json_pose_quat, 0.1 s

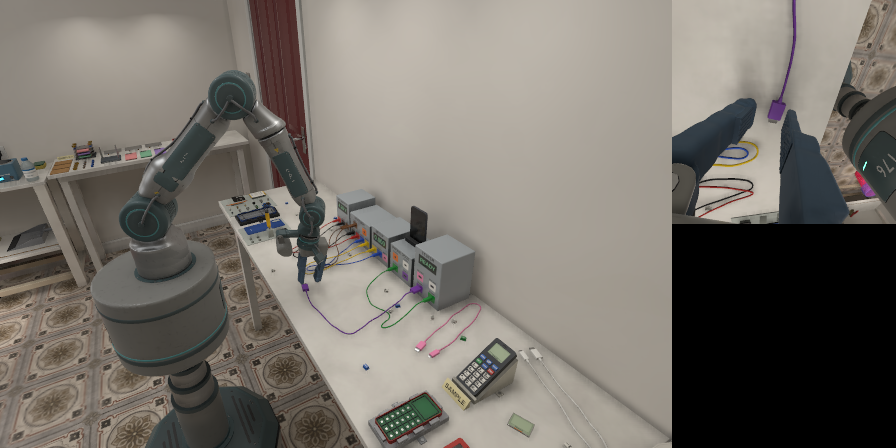R 406 -147 46, -15 14 -98, -96 22 18, 35. Base. Camera 32 -1096 776, 41 78 -47, 87 -49 -5
{"arm": {"position": [0.406, -0.147, 0.046], "rotation": [0.018, 0.615, -0.782, -0.102], "gripper": 0.035}, "base": [0.000, 0.000, 0.000]}

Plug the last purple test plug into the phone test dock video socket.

{"arm": {"position": [0.403, -0.146, 0.038], "rotation": [0.017, 0.605, -0.790, -0.102], "gripper": 0.022}}
